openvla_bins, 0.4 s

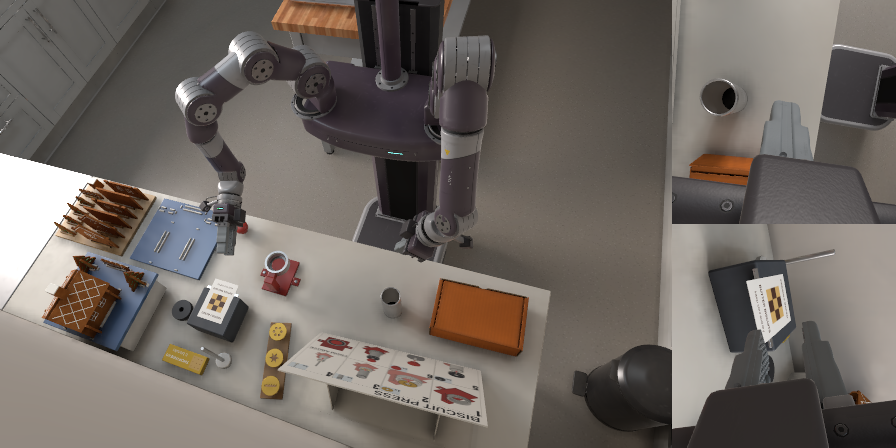R -305 73 1242, -3 98 -19, -25 -19 -95, 30. L 155 57 1053, -33 31 89, 34 -84 42, 0. Base. Camera 2050, -16 -47 -87

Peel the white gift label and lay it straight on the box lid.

124 167 144 105 124 136 81 128 128 128 128 128 128 0 128 128 128
